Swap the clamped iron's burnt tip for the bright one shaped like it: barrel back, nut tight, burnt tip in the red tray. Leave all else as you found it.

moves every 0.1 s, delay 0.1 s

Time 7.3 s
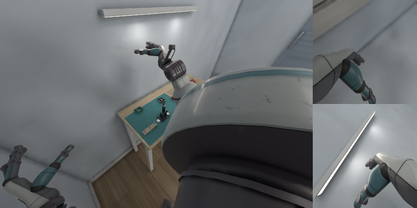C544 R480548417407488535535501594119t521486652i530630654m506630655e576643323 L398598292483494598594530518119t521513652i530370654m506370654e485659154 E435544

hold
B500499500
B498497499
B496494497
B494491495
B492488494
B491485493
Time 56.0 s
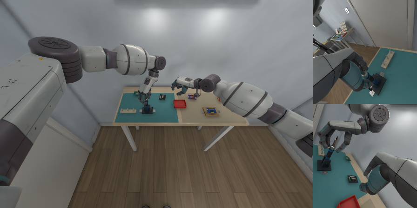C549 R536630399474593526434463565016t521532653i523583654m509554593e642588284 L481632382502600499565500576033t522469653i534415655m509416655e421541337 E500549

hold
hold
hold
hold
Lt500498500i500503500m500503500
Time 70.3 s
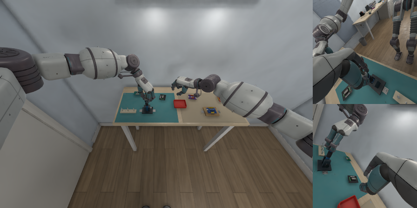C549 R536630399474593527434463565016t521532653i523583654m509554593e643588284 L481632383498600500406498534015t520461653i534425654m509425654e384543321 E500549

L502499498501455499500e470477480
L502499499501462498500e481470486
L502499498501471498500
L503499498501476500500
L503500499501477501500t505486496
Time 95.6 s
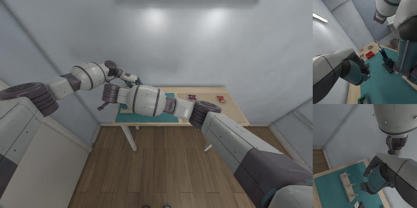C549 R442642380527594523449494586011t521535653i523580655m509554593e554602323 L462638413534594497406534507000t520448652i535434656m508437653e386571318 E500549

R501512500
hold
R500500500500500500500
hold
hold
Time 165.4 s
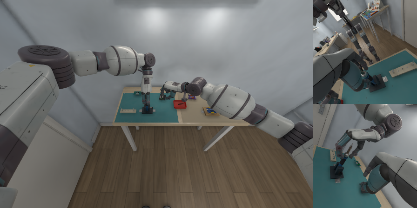C549 R516635391474594522428466560011t521536653i523580655m509554593e635594290 L481633383499600500467499595034t522469653i534415654m509415655e406547332 E500549

L499498499500468499500
L500500499500488498500
hold
hold
hold
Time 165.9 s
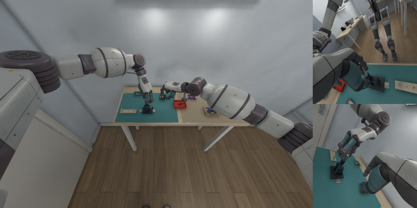C549 R516635391474594522428466560011t521536653i523580655m509554593e634594290 L481633383500600500441500581033t522469653i534416654m509415655e398549329 E500549

hold
hold
L499500500
L499500500
hold
hold
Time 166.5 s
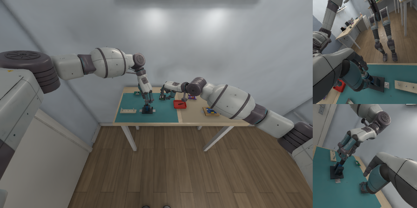C549 R516635391474594522428466560011t521536653i523580655m509554593e634594290 L480632383500600500442500581033t522469653i534416654m509415655e397549328 E500549

Lt500497500i500502500m500504499
Lt500496500i500504500m500505499
Lt500496500m500505500
Lt500496500i500504500m500504500
Lt500496500i500504500m500504500
Lt499496500i500504500m500505500
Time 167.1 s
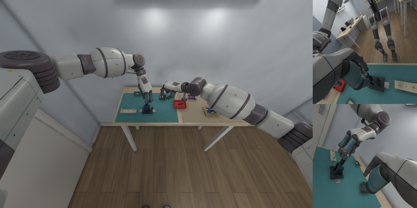C549 R516635391474594522428466560011t521536653i523580655m509554593e634594290 L480632383500600500442500581021t522463653i534421654m509422654e397549329 E500549

Lt499496500i500504500
Lt500496500i500504500m500499500
Lt500498499i499500500m500502499
Lt501492498i499502499m500505498
Lt501490497i499504499m500507498
Li499505498
L500500500500511500500t501490497i499505498e511496505
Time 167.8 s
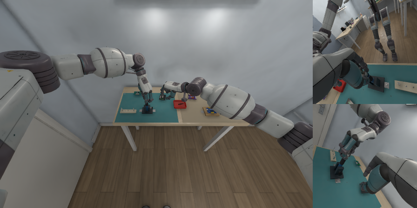C549 R516635391474594522428466560011t521536653i523580655m509554593e634594290 L480632383500600500442500581015t522459653i534424654m509424655e397549329 E500549

L500500500500529500500m500507497
L500500500500542500500t500489497i499505499e537497514
L499500500500546501500t499488497i499507499m500508497
L499500501500546501500t498487496i499508498e535492511
L499500500500546501500t497487496m500509497
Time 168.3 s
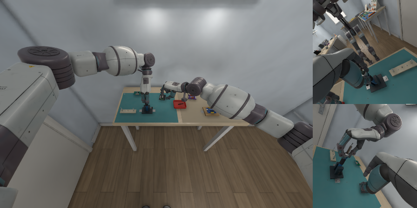C549 R516635391474594522428466560011t521536653i523580655m509554593e634594290 L480633383501600500510500600013t526458653i533424655m508425655e413547335 E500549

L498500500501546501500t494487496m500508497e523487507
L499501501501547501500i499505498
L500500500500536501500t492486495i500502499e511487503
L501501500500517501500
hold
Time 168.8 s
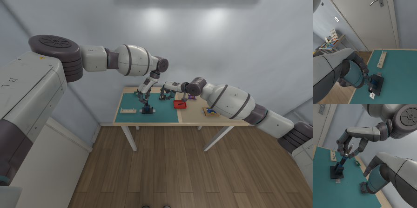C549 R516635391474594522428466560011t521536653i523580655m509554593e634594290 L480632383500600499569500572010t527457653i533429653m508424655e420541337 E500549

Lt491488495
hold
R507498503t500497500i499503500 Lt490488495i500500501
R520496507500502501500t500494500i499506500
R529494511501504501500t500491500i499509500 Lt489488496
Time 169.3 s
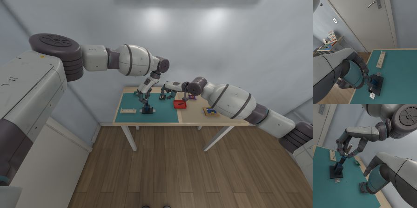C549 R518634392474594522428466560013t521534653i523582655m509554593e635593290 L480632383500600500569501572010t527457652i533429653m508424655e421541337 E500549

R531494511501504501500t501489500i499510500 Li499502499
R530494511501504501500t500489500i499511500
R530494512501504502500t500489500i499511500
R523495509501503501500t500490500i500510500
R512497505
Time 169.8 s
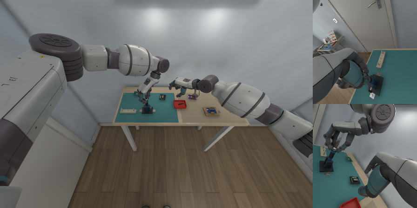C549 R535631399473593526433463565038t521518653i521599655m509554593e641589284 L480632383500600500569500572011t526458653i533429653m508424655e421541337 E500549

hold
hold
Rt500499500
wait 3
Lt492491497i500501500m500507497
Lt497497499m500502499
Lt500501500i500499500m500499500
hold
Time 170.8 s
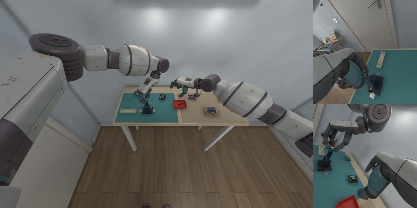C549 R536630399474593526434463565045t521513653i522603655m509554593e642588284 L480632383500600500569500572012t526458653i533429653m508424655e421541337 E500549

Lt499501500i500499500m500499500
Lt499501500i500499500m500499500
Lt499503500i500496500m500497500
Lt497508500i500490500m500493500
Lt495513500i500485501m501490500
Lt496512500i501486501m501490500
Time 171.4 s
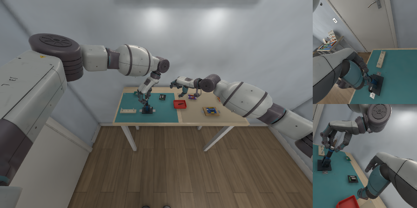C549 R536630399473593526434463565045t521513653i522603655m509554593e642588284 L480632383500600500570500572026t525465653i533421653m508417655e421541337 E500549

Lt498511500i501488501m501490500
Lt499510500i500490500m500490499
Lt500511500i500489500m500490499
Lt500511500i500489500m500490500
Lt500511500i500489500m500490500
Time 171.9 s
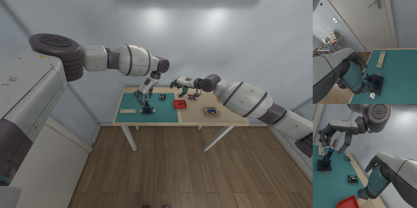C549 R536630399473593526434463565045t521513653i522603655m509554593e642588284 L480632383500600500570500572059t522482653i533403654m509402654e421541337 E500549

hold
Lm500496500
hold
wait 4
L500497500500498500500
L500485500500486500500
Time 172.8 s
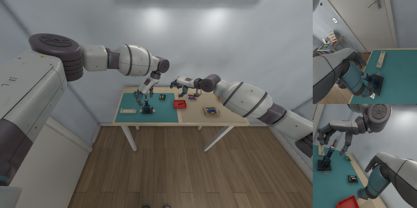C549 R536630399474593526434463565045t521513653i522603655m509554593e642588284 L480632383500600500570500572080t521492653i533392654m509392654e421541337 E500549

L500471500500473500500
L499464501500468500500e487489497
L498464500500467500500e484487496
L499464500500466500500e480488494
L498467500499466500500e478490493
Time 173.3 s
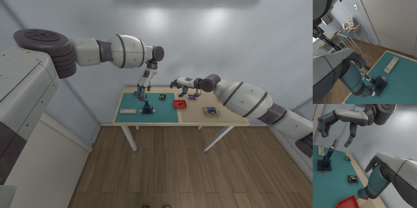C549 R536630399473593526434463565045t521513653i522603655m509554593e642588284 L480616383500600501525499597080t521492653i533392654m509392654e413536335 E500549

L493472499498466498500e471493491
L488479497497466497500e462496486
L482485495496466496500e455501482
L478490494496467494500e450504478
L477494493496467494500e447505473
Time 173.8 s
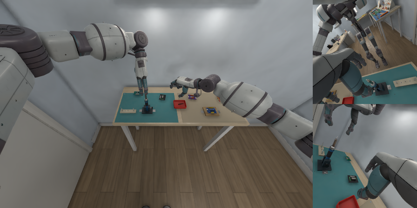C549 R536630399473593526434463565045t521513653i522603655m509554593e642588284 L475604381504600498463504593080t521492653i533392654m509392654e392534326 E500549

L476494493495467494500e447505469
L476495492495467493500e447505465
L476496492496467493500e447505461
L475495492496466493500e448504457
L475495491495466493500e451505455
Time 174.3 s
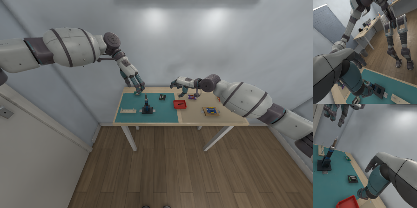C549 R536630399473593526434463565045t521513653i522603655m509554593e642588284 L464602378516599496420515558080t521492653i533392654m509392654e371535312 E500549

L476495491496467494500e454503452
L477496491496467494500e457502449
L477495491496467494500e461501448
L478495491497469494500e467499451
R500501499 L486498494498480496500
